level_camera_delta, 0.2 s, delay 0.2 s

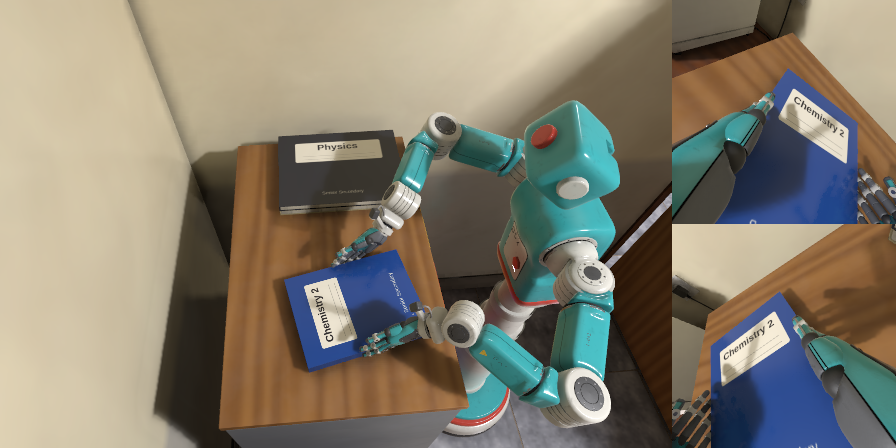R 45 762 445, -11 28 -95, -78 57 26, 22, tips 37 68 49, 17 95 64, 1 105 62, -14 99 59, -28 84 51. L 72 762 351, -63 28 73, 50 -57 65, 21, tips 36 -69 49, 18 -95 64, 1 -104 63, -14 -99 60, -29 -84 52. Camera 824, 0 81 59, 100 0 0

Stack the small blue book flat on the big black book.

R506470532496500500485t500500501i500499501m503488513r503488513l501487513 L500470546504505501485t500500500i501500500m503512513r502514515l503514513
